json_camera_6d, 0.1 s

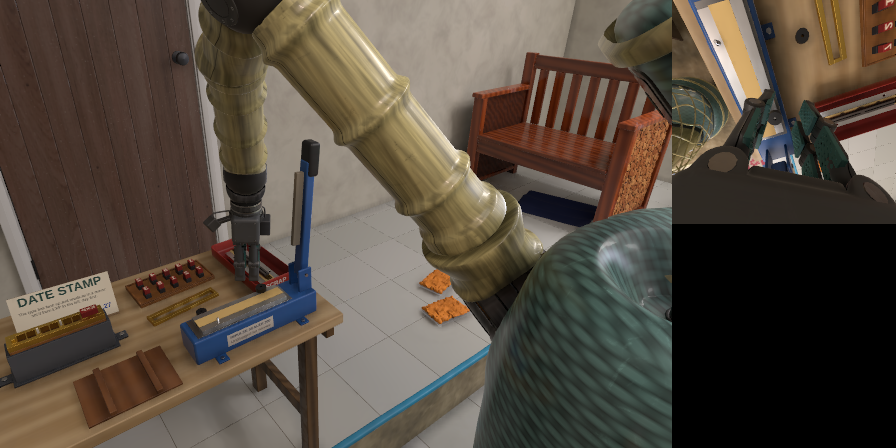R -196 95 1026, -8 84 53, -10 -54 84, 35. Base. Camera 695, 0 -89 -46
{"arm": {"position": [-0.196, 0.095, 1.026], "rotation": [-0.992, -0.018, -0.127, -0.098, -0.537, 0.838], "gripper": 0.035}, "base": [0.000, 0.000, 0.000]}

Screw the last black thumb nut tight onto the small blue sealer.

{"arm": {"position": [-0.225, 0.092, 1.024], "rotation": [-0.856, 0.154, -0.493, -0.479, -0.594, 0.646], "gripper": 0.035}, "base": [0.000, 0.000, 0.000]}
